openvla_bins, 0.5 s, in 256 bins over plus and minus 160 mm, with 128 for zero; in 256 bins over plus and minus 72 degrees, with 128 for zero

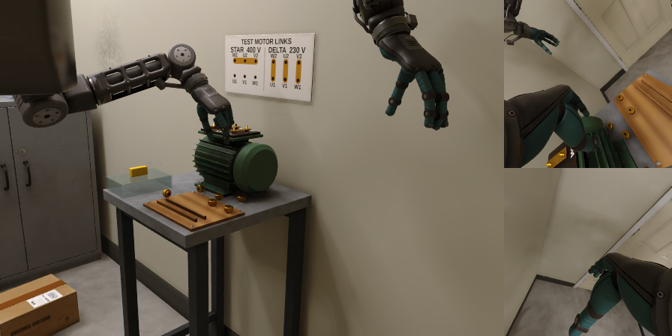R 286 -94 734, -1 95 30, 41 28 -87, 96, tips 15 -12 123, 21 106 124, 4 106 125, -13 107 122. L -88 -80 1093, 17 90 41, -72 -17 68, 28, tips 15 -17 124, 15 -76 125, 6 -43 73, -10 -40 66. Base. Camera 370, 2 -97 -26

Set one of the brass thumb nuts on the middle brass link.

128 128 128 128 128 128 255 128 128 128 128 128 128 128 128 128 128 128 128 118 180 127 149 136 111 45 128 121 127 128 135 127 128 128 127 128 128 128 128 128 128
